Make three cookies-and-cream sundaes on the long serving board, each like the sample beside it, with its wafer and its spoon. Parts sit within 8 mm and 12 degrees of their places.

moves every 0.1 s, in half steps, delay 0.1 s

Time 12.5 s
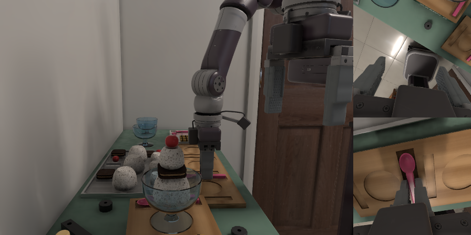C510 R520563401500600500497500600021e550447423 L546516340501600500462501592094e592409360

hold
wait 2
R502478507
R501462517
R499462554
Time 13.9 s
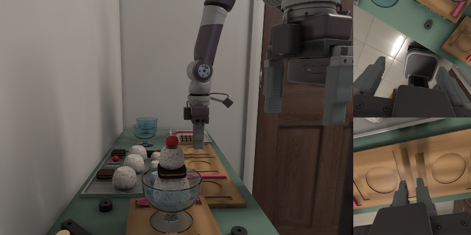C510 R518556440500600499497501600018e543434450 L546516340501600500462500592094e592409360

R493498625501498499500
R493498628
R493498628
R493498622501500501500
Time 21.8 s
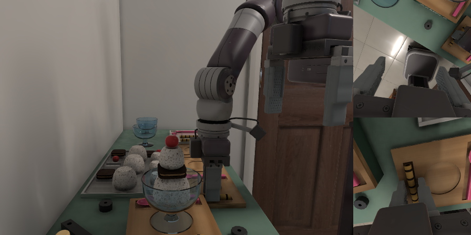C510 R519561374500600500496500600023e556460412 L546516340501600500462500592094e592409360

R497470582
R495482608
R496490619
R496496625
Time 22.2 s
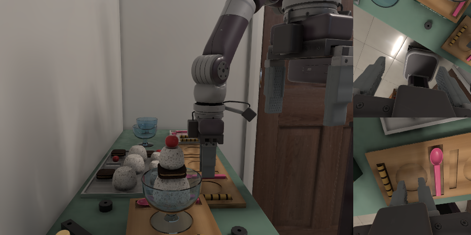C510 R518556388499600500496500600023e553446418 L546516340501600500462500592094e592409360

R496498625501500499497
R496498625
R497498623
R497500623
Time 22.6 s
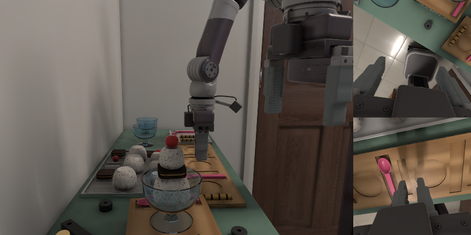C510 R517555416500600500496500600020e547438431 L546516340501600500462500592094e592409360

R496500625
R496498625
R496498625
R495498623
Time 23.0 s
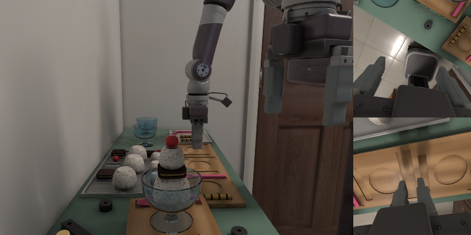C510 R516555441500600500496500600020e543434447 L546516340501600500462500592094e592409360

R496500625500500500500
R495500623
R493498625
R495498623
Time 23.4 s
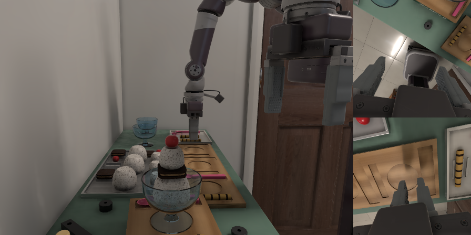C510 R515555467500600499496501600020e540433465 L546516341501600500462501592094e592409360

R495498623
R496500619
R496500611
R498500588
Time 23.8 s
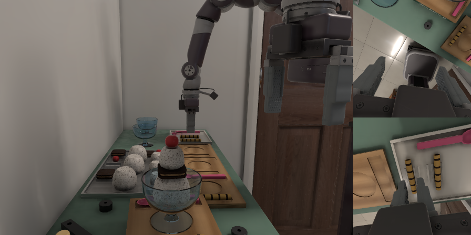C510 R515555491500600499496501600020e541434483 L546516341501600500462501592094e592409360

R498498561
R500498533
hold
hold
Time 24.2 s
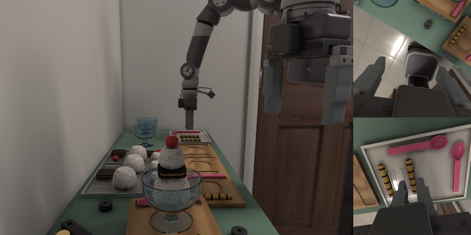C510 R514555502500600499496501600020e542435493 L546515341501600500462501592094e592409360

hold
hold
hold
R503496497
hold
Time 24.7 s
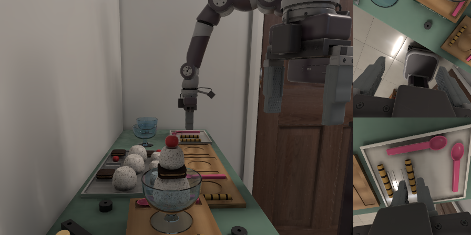C510 R514555502500600500496500600020e542435493 L546516341501600500462501592094e592409360

R503498497
hold
hold
hold
R503512500
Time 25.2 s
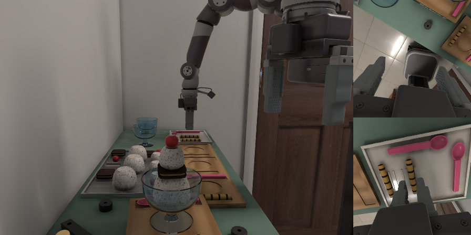C510 R514555502500600500496500600020e542435492 L546516341501600500462501592094e592409360

R503528500
R504536498
R504534498
R503522500
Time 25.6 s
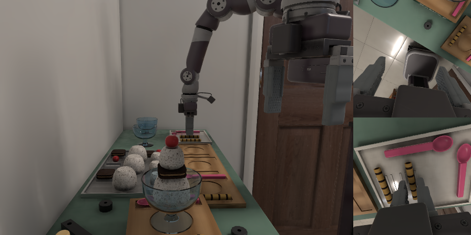C510 R514561502500600500496500600020e541439493 L546516341501600500462501592094e592409360

R503510500
R503502500
hold
hold
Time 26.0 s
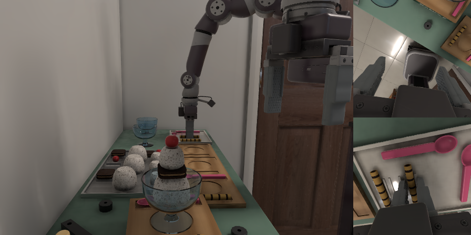C510 R514564502500600500496500600020e540443493 L546516341501600500462501592094e592409360

R501498499500500500491
hold
hold
hold
R503480491
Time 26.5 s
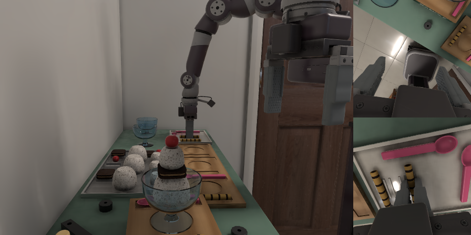C510 R514564502500600500496500600012e540443493 L546516341501600500462501592094e592409360

R502464480
R504464446
R508476409
R510488386
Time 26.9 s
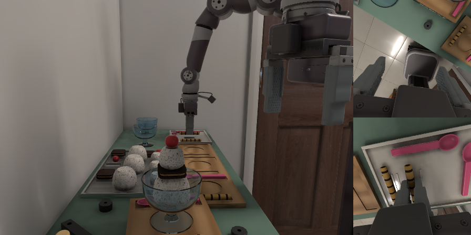C510 R514559497500600500496500600012e541438489 L546515341501600500462501592094e592409360

R510494378
R508498377
R508500377
R508500377
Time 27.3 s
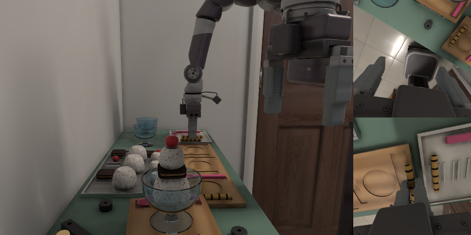C510 R516558473500600501496499600012e540435472 L546516340501600500462501592094e592409360

R508500377499500501500
R508500377
R508502377
R507502378
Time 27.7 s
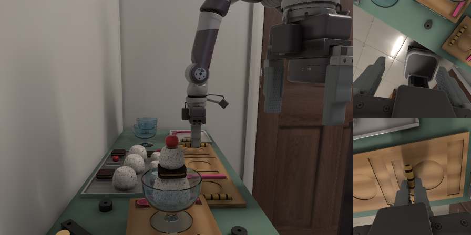C510 R516558451500600501496499600012e541436453 L546516341501600500462501592094e592409360

R507500378
R507500384
R509500391
R507500413
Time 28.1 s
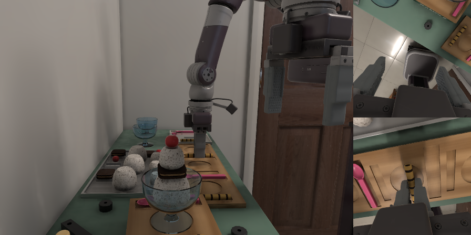C510 R518558423500600501496499600012e546438436 L546516340501600500462501592094e592409360

R505500439
R502500469
hold
hold
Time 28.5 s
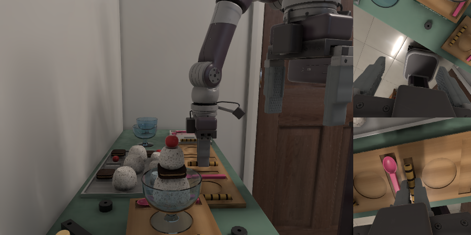C510 R518558409500600500496500600012e548441428 L546516340501600500462501592094e592409360

hold
hold
hold
R500498503
hold
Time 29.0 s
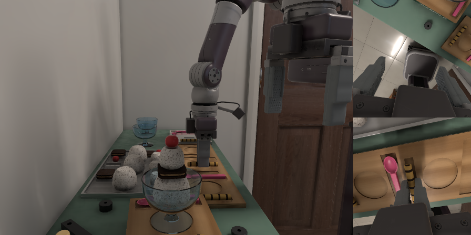C510 R518558409500600500496500600012e548441428 L546516340501600500462501592094e592409360

hold
hold
R501514501
R500526503
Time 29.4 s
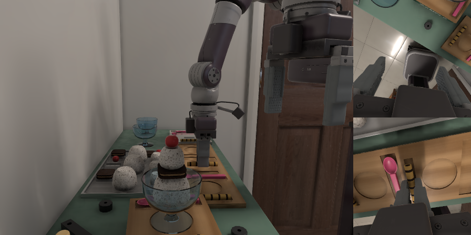C510 R518558409500600500496500600012e548441429 L546516340501600500462501592094e592409360

R502524504
R501510501
R503504500
R501502501500500500511
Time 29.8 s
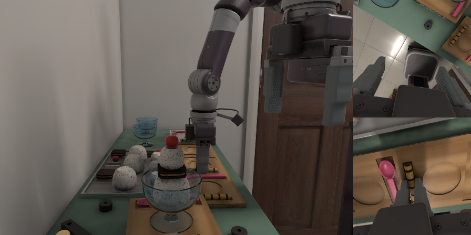C510 R518563409500600500496500600012e547445428 L546516340501600500462501592094e592409360

R501502501
hold
hold
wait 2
R501480501
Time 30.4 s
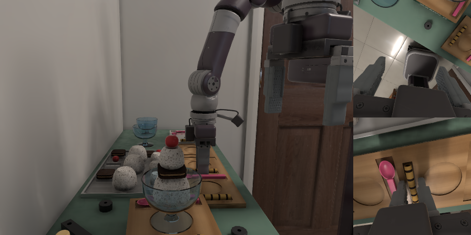C510 R518563409500600500496500600023e547446428 L546516340501600500462501592094e592409360

R502460510
R499456543
R497468582
R496482611
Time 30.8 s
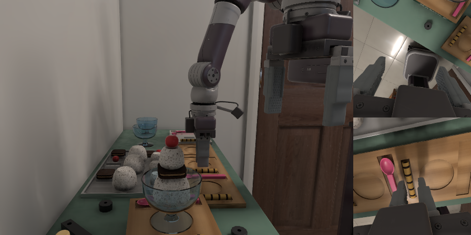C510 R518558411500600500496500600023e548440431 L546516340501600500462500592094e592409360

R496492622500500500495
R495496626
R496498625e472488580 Le499504499
R496498625
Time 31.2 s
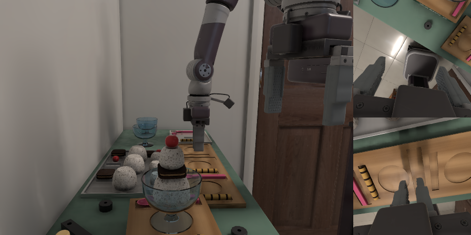C510 R517555436500600499496501600018e544434446 L546516340501600500462501592094e592409360

R495498626
R495498626
R496500625
R496500619
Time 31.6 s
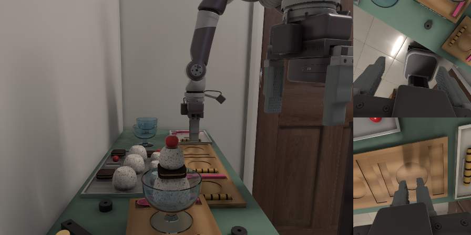C510 R516555462500600499496501600018e540432464 L546516340501600500462501592094e592409360

R496498613
R498498591
R499498562
R500498533
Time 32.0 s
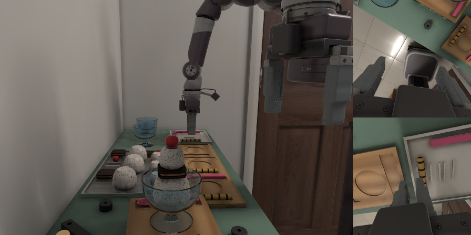C510 R515555484500600499496501600018e540433480 L546515341501600500462501592094e592409360

hold
hold
hold
hold
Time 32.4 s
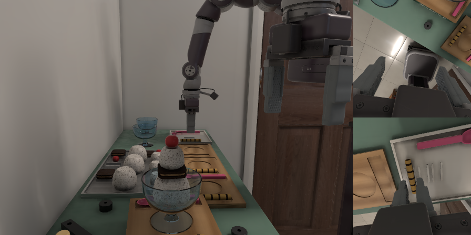C510 R515555488500600500496500600018e541433483 L546516341501600500462501592094e592409360

hold
hold
R503498497
hold
hold
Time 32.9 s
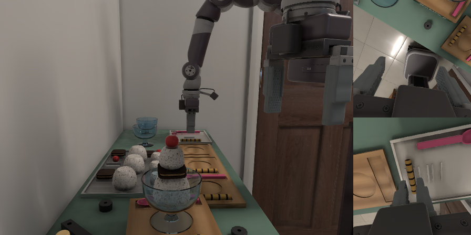C510 R515555488500600500496500600018e540433483 L546516341501600500462501592094e592409360

hold
R503514500
R503528500
R503536500
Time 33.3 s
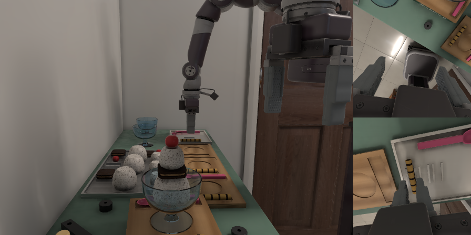C510 R515556488500600500496500600018e540434483 L546516341501600500462501592094e592409360

R501534501
R503524500
R503512500
hold
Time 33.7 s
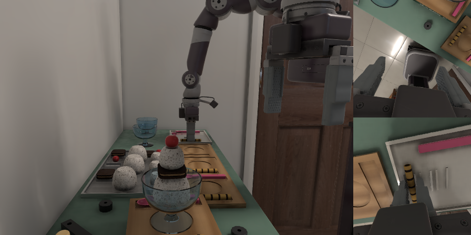C510 R515563488500600500496500600018e538441483 L546516341501600500462501592094e592409360

hold
R501498499500500500493
hold
hold
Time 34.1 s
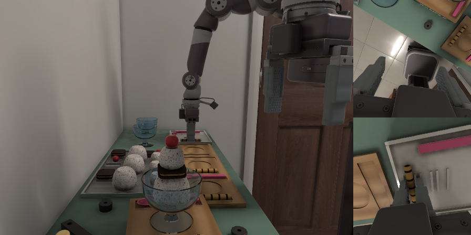C510 R515564488500600500496500600016e538441483 L546516341501600500462501592094e592409360

hold
R504480493
R503464479
R505464442
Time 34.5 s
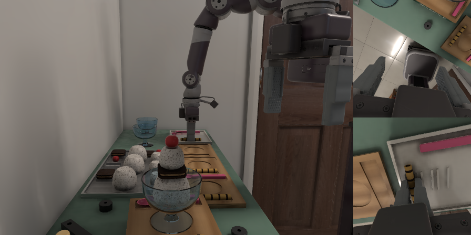C510 R515562487500600500496500600012e539440483 L546516341501600500462501592094e592409360

R508478406
R508490385
R508498377
R508502379
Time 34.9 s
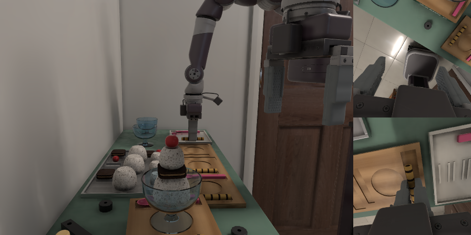C510 R516558468500600501496499600012e539435470 L546516341501600500462501592094e592409360

R509502388
R508500412
R506500438
R503500467
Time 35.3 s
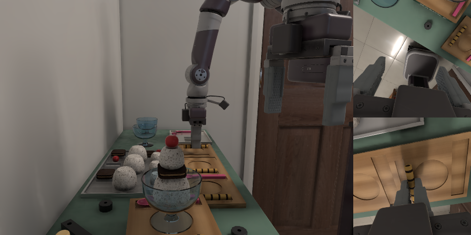C510 R517558449500600501496499600012e540436454 L546516340501600500462501592094e592409360

hold
hold
hold
hold
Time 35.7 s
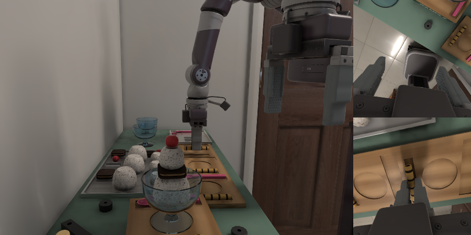C510 R517559445500600500496500600012e541436451 L546516341501600500462501592094e592409360

R500512500
R500524500500502500500
R501522501
R501512501
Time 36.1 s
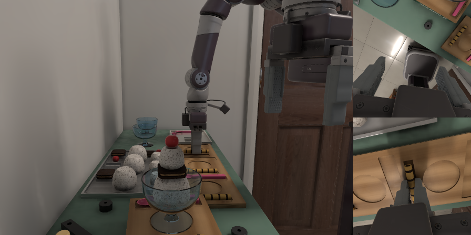C510 R517562445500600500497500600012e540439451 L546516340501600500462501592094e592409360

R501506501
R501502501500500500511
R501500501
hold
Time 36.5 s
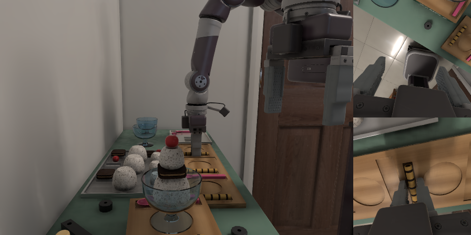C510 R516563445500600500497500600023e540441451 L546516340501600500462501592094e592409360

hold
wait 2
R501478501
R502460510
R500458544
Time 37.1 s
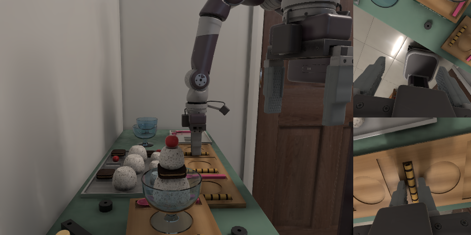C510 R516561445500600500497500600023e540439451 L546516340501600500462501592094e592409360

R499470584
R497482612
R497490623500498500496
R498496626
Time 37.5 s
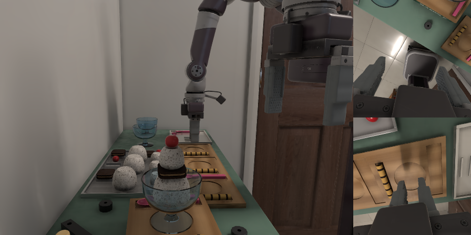C510 R516555463500600499497501600023e540433462 L546516340501600500462501592094e592409360

R498498626
R498498626
R498498626
R499498627
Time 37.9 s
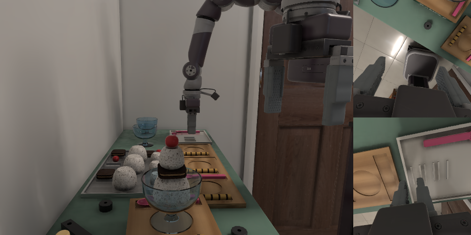C510 R515555489500600499496501600019e541433481 L546516341501600500462501592094e592409360

R498500626
R499500622
R500498615
R501498591
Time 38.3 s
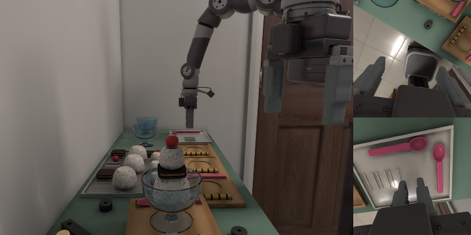C510 R515555514500600499496501600019e544436499 L546515341501600500462501592094e592409360

R499498562
R500498533
hold
hold
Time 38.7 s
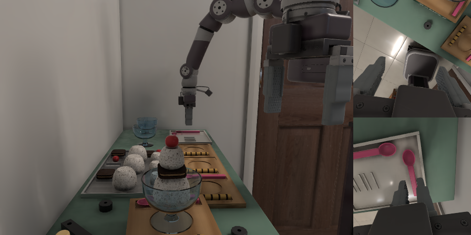C510 R515555526500600500496500600019e546439507 L546516341501600500462501592094e592409360

hold
R503512500
R503528500
R504538498
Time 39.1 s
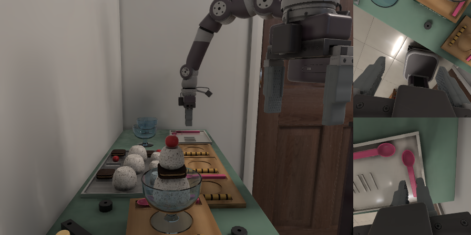C510 R515557526500600500496500600019e546440507 L546516341501600500462501592094e592409360

R504534498
R501522499
R501510499
hold
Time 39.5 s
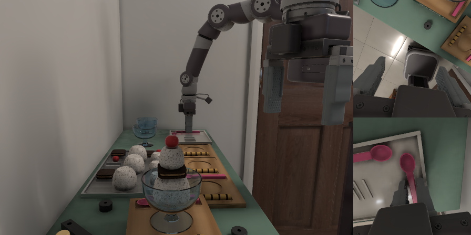C510 R515563526500600500496500600019e545446507 L546516341501600500462501592094e592409360

R503500500
R503498500500500500491
hold
hold
